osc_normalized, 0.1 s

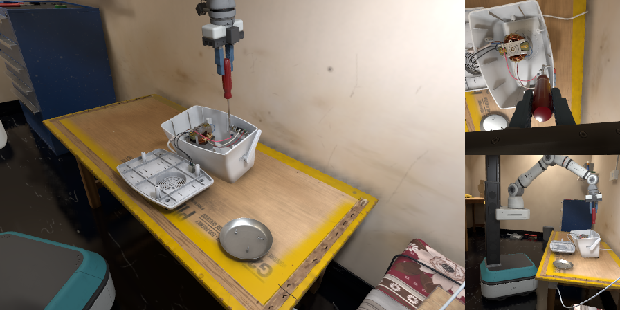R 511 -514 327, 12 -5 -99, 87 -48 13, 25. Base. Camera -262 -711 528, 83 18 -52, 23 -97 4

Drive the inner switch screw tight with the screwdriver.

[-0.008, 0.000, 0.000, -0.041, 0.022, 0.341, 0.99, 0.000, 0.000, 0.000]
